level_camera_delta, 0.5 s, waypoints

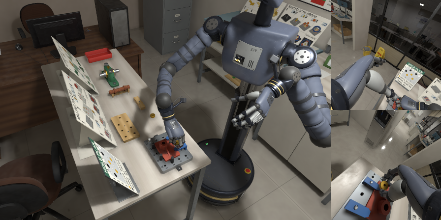R 80 889 734, -1 100 0, 54 0 -84, 22, tips 15 27 124, 24 64 125, 6 63 125, -10 43 56, -22 42 51. L 261 558 612, -82 56 13, 16 1 99, 96, tips 15 12 123, 21 -106 124, 4 -106 125, -13 -107 122, -28 -104 102. Camera 995, 2 68 73, 100 -3 0

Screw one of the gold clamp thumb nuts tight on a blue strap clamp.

R529516516501477499485t501511498i499495499m500496498r500500500l500500500 L500500500
